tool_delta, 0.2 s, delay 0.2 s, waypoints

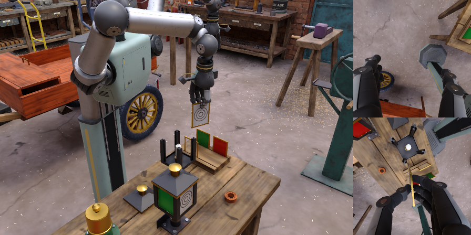R 90 515 1013, -4 99 11, -44 -12 89, 0, tips 0 -9 145, 23 7 146, 0 7 146, -23 7 147. L 184 474 1582, 0 100 0, -43 0 -90, 126, tips 0 76 145, 23 -74 147, 0 -74 147, -23 -74 147. Base. Camera 870, 0 50 87, 100 1 0

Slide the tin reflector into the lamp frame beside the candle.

R564475510499504466500t500516492i500492497m500494497r500491497 L500501500500500500500 B500499500
